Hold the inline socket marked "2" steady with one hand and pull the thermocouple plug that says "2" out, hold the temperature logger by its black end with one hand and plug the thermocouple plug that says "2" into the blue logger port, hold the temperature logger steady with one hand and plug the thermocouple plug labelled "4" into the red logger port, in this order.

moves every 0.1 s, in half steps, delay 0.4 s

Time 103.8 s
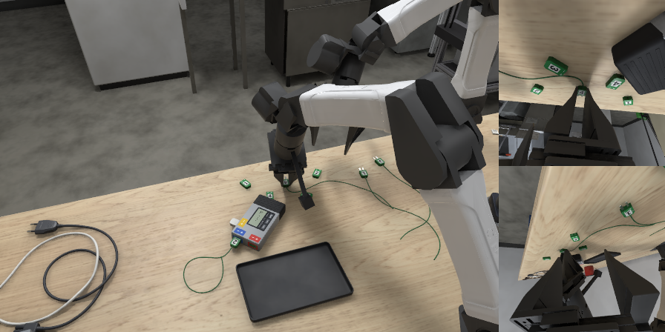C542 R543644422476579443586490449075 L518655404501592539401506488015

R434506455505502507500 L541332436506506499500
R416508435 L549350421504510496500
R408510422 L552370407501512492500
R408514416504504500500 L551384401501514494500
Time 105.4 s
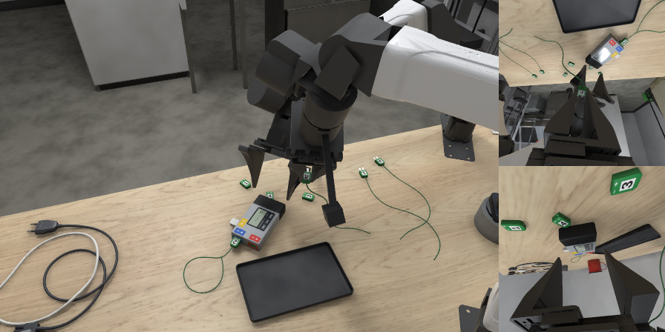C542 R506647389473578443587494451075 L520609359500589546400497504015

L387576462500542516500
L398556473502536518500
L413538483504530517500
L436522493
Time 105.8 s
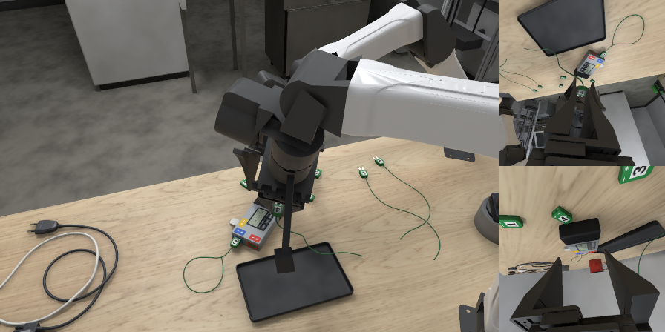C542 R504646387472577443587495451075 L505619347502589545403492521015

L460510502505516511500
hold
hold
hold
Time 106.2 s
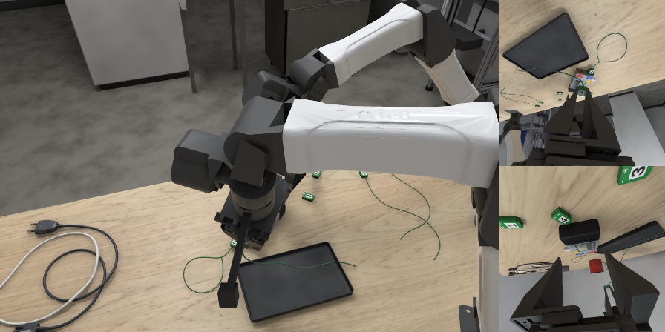C542 R504646387472577443587495451075 L494627342504590544407488534015

hold
R503540494505504494500 L476520518500508504500
R499554490504506496500 L469542529496514502500
R497566488 L460562538494518499500
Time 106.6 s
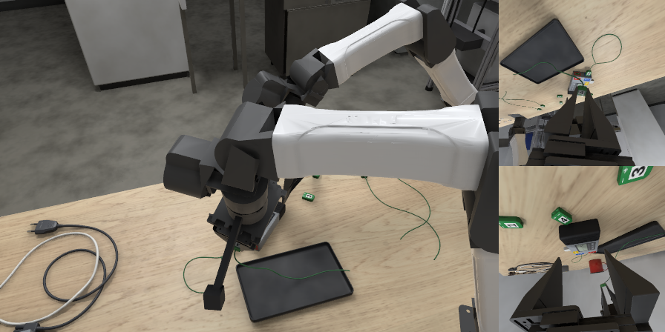C542 R504646387472577443587495451075 L493627342504590544408486537015

R497574488 L455576543492520499500
R505580492505504492500 L461580542490520495500
R512580497505504490500 L466570537492518495500
R512568499 L473550525494514497500
hold
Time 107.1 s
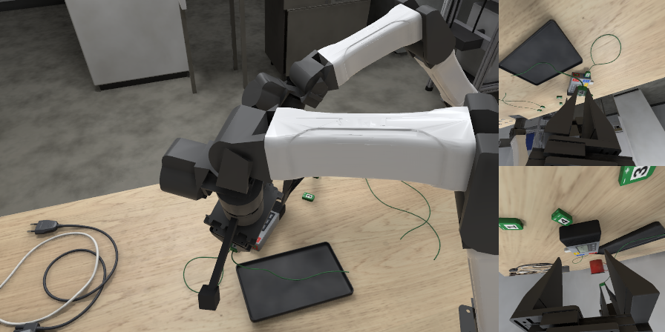C542 R504647387471577443586495450075 L491630344506590543409487540015

L489516507
hold
hold
hold
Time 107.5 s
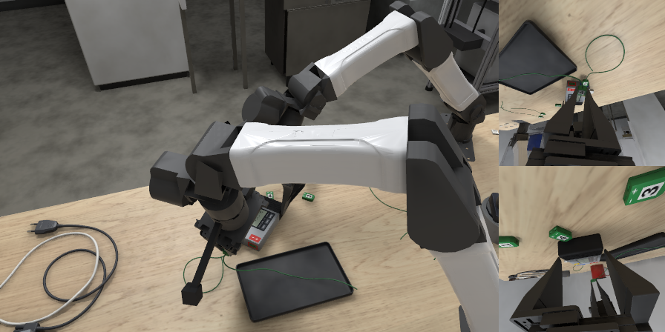C542 R505655387473579444586494449075 L487641349514591540412493547015

R504530498503502494460
R506530499503502494460 L496506504
R508528501503502492460
R510526503505502490490 L498506502496502500500
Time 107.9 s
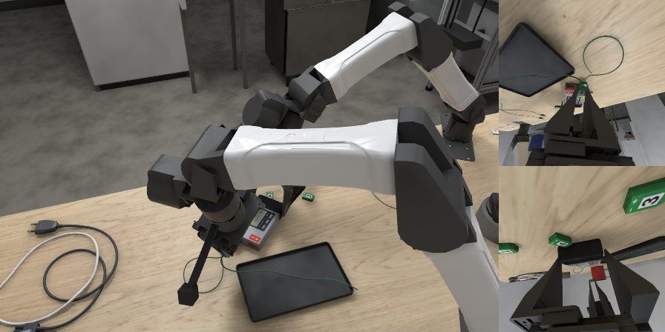C542 R505655387473578444586494449075 L487641349514591539412493548015

R507526509503500490490 L500508504496504498500
R504526517501498488490 L504510504494504495500
R498524520 L509516509493502491500
R492524519 L515526512492498485500
R486524519499498490500 L516534516490498481500
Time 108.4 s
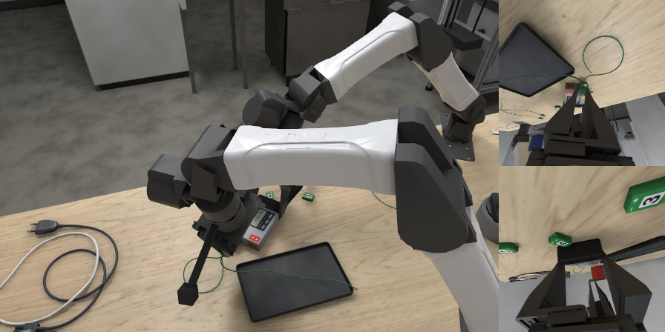C542 R504655387473578444586494449064 L487641349514591539412493548015

R482524518 L518540518488496479500
R484526516501500494500 L514540518488498481500
R488528515 L512538517490498483500
R502540516503500490500 L506534517
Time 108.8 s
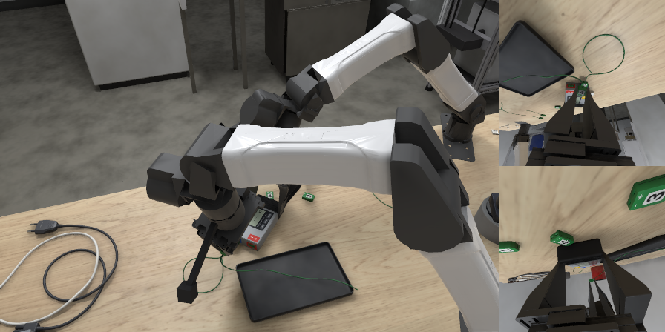C542 R502655388474579444586492449064 L487642351517591538412496548015

R516556520508500485500 L502528514491498489500
R522566524508500481500 L501522508
R527574527511502477500 L502518504
R529574527
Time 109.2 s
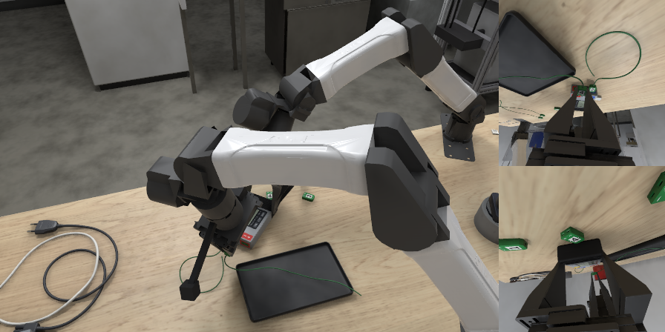C542 R500655388473578444586493449064 L488647353523591536412503548015

hold
hold
hold
L500510514502498502500
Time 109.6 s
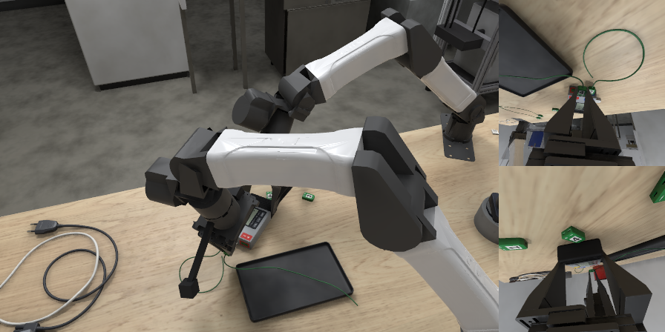C542 R499655388474578444586493450064 L488648355524591535412505547015

L499508524509496507500
L505514527509494507500
L514518524508494505500
L514502524508494505500
L508488523507496507500
L504480523
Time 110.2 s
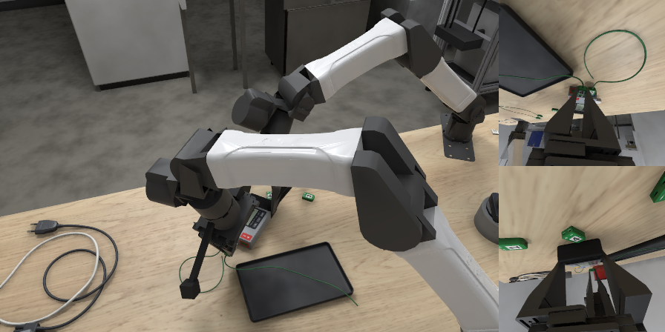C542 R500655388474578444586492450064 L489651355524590535411506546015

L506480521508498505500
L506482519
L504482519
hold
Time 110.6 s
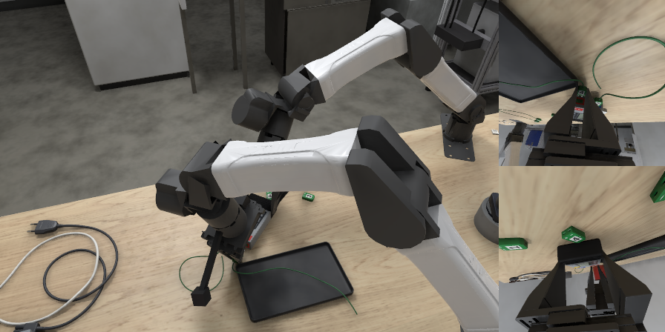C542 R500655388474578444586492450064 L491654356525590535411507545015

hold
hold
R531574525 L500472522509506507500
R532574524 L497464528513510509500
L499462528513504507500
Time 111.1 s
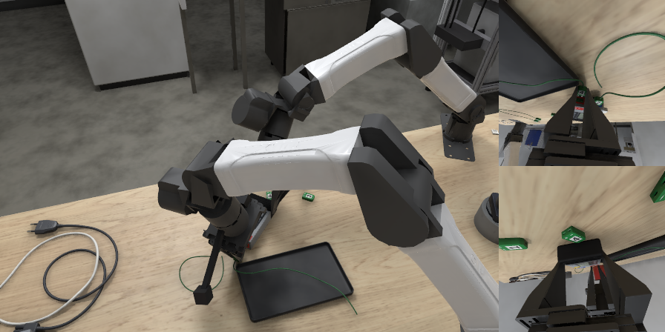C542 R500655388474578444586492450064 L491655356525590536411507544015

L501460524512496505500
L498460522511500507500
L494460521511506511500
R532574524511502477500 L496462520509502509500
L498462520508496505500
L496464520509502509500
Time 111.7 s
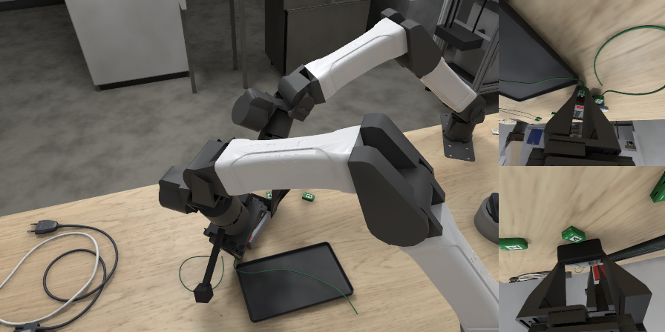C542 R500655388474578444586492450064 L492654357525590537411506545015

L494462519511508511500
L496462520509502509500
L498460518507496507500
L498460518507496507500
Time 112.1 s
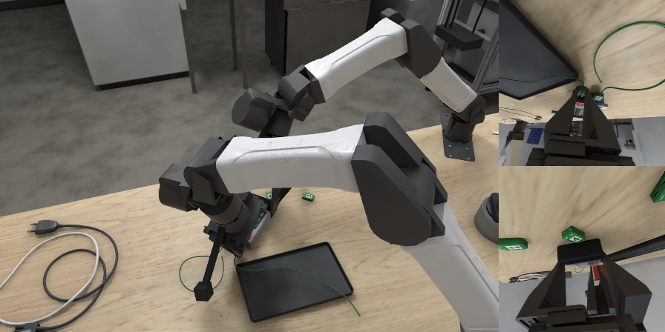C542 R500655388474578444586492450064 L492653358524589537411505545015

L496460518509500509500
L496460520509502509500
hold
hold
R524564505506498485500 L506462535515508506500
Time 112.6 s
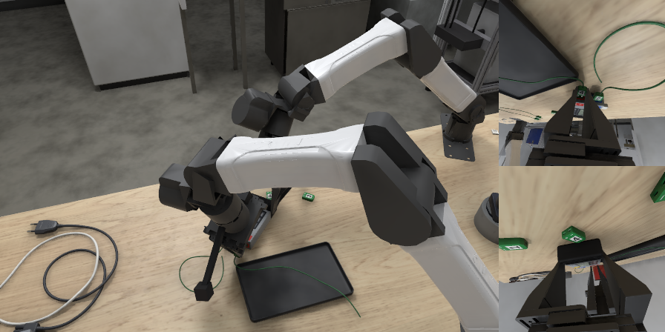C542 R500655388474578443586492450064 L492653358524589537411505545015

R516554486499494490500 L519464550520510502500
R508544467494490497500 L533466564523508494500
R499532450488486503500 L550468580525504489500
R491522435483484508500 L562470597532510485500
R486510420478480514500 L572470612536516484500
R485508416478480516500 L578468619536512482500
L582466617537506478500
L583464624539512478500
L585462628542518480500
L585462628542518480500
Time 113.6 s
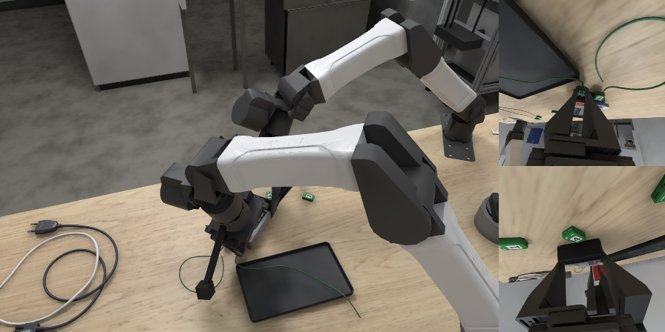C542 R500655387474578443587493451064 L493653359526589538411506546015

L584462622541514478500
hold
hold
R493522435483486506500 L566468598534510482500
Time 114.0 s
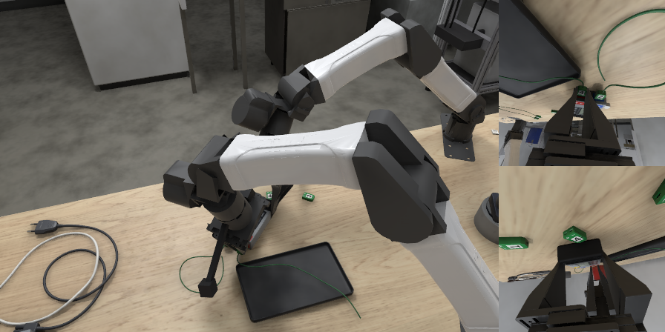C542 R500655387474578442587493452064 L494653361526589538411506546015

R501534452490490501500 L548474576528508487500
R511546473497494494500 L531478552519504494500
R519558494501498486500 L515484528508502499500
R529568513508502479500 L498486502500500504500
R537578530513506473500 L486490480491498509500
R539578532513506471500 L484490476491498509500
R541578533
L486490478491498509500
hold
R540574524511504473511 L489490487493500509510
R529558515508504479500 L495488493495500506500
R517542506503502486500 L500486502502500504500
R504518498500502496500 L505478509504500500500
R497504494498500500500 L505470509506500501500
R496502496 L504460496506500499500
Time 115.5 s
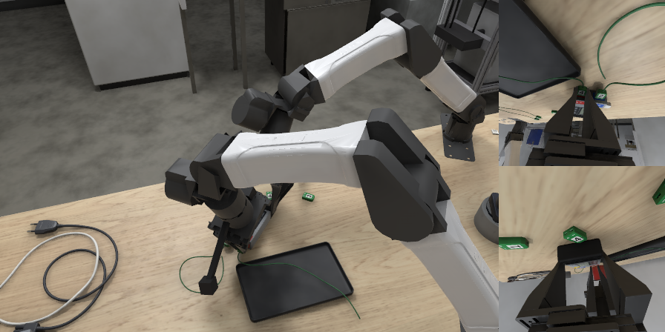C542 R500656389475579444587493451073 L493654359524591535411506545025

R498502498 L502448482504498498503
R506498501498500496500 L503424470506498501500
R512494501501500492500 L506402460508500503523
R516480502501500490500 L519384450509500507500
R518462504 L536376448509500509510
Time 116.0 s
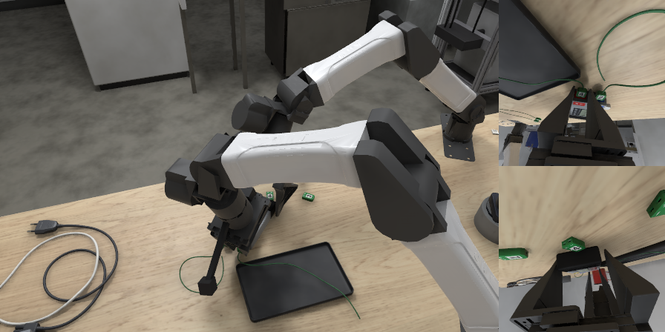C542 R501657389477579444587491451074 L493654358525590535411507545025

R511422509498502500500 L543380456511502511500
R508386515495504508500 L550402465509502509500
R522368520493500511500 L545438475
R530346523492498517500 L534468484504502498500
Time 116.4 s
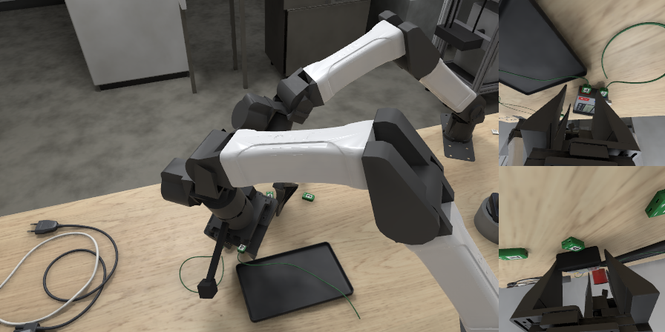C542 R502657389478580445587489451075 L494646353525590535410507544059

R536350524492498519500
R546384525
R540434520
R531476515
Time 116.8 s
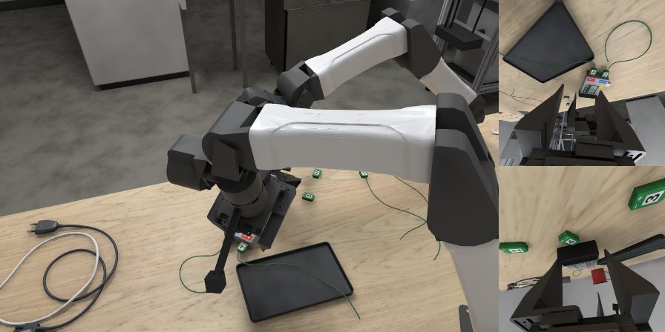C542 R503649390477580444586490451075 L498632348518591538410499544060

hold
hold
hold
hold
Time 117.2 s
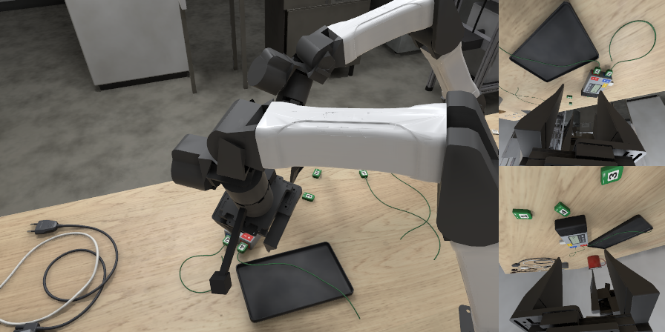C542 R507632392471576442587496451075 L499632348519590538411500545060

hold
hold
hold
hold
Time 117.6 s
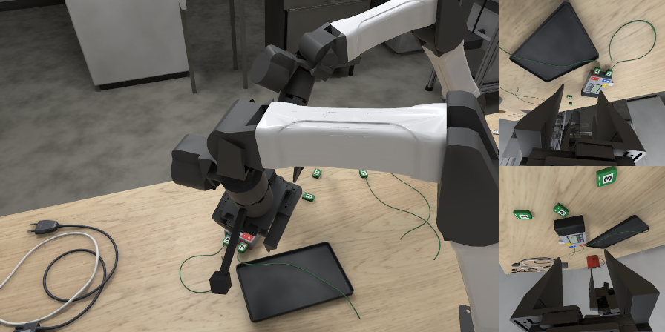C542 R509636393474578443587493451075 L499632348519590538411500545060

hold
hold
hold
hold
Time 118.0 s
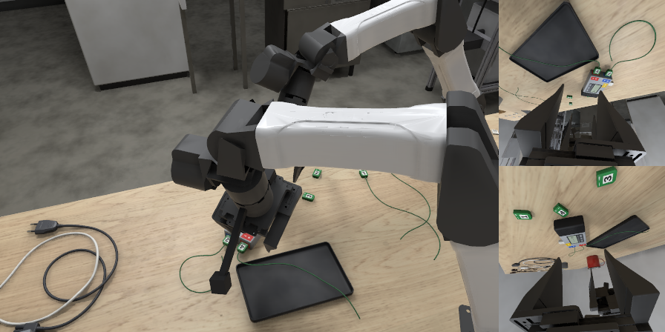C542 R509636393474578443587493451075 L499632348519590538411500545060

hold
hold
hold
hold
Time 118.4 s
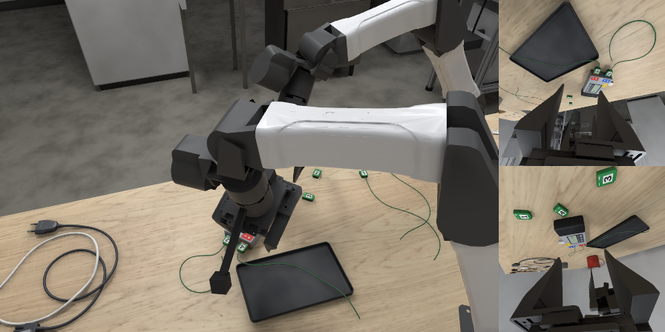C542 R509636393474578443587493451075 L499632348519590538411500545060

done
